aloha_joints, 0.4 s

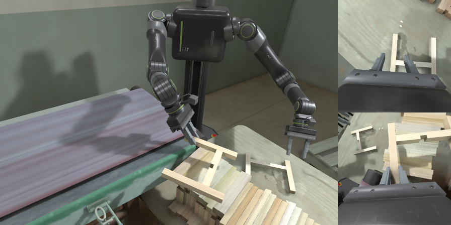R joints 64 -3 44 -144 86 -53, 709 35 277, 13 55 -82, 96 -28 -3, 21. L joints 4 45 89 50 -59 171, 529 485 117, 56 -8 -83, -13 -99 0, 52. Torso joints 602. Camera 1355 38 797, -83 -12 -54, -16 99 2
[0.062, 0.794, 1.551, 0.878, -1.023, 2.991, 0.48, 1.110, -0.050, 0.775, -2.516, 1.502, -0.930, 0.19, 0.602]

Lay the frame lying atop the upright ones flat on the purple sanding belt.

[0.062, 0.794, 1.549, 0.879, -1.022, 2.990, 0.48, 1.005, 0.080, 1.051, -2.513, 1.569, -0.720, 0.00, 0.602]
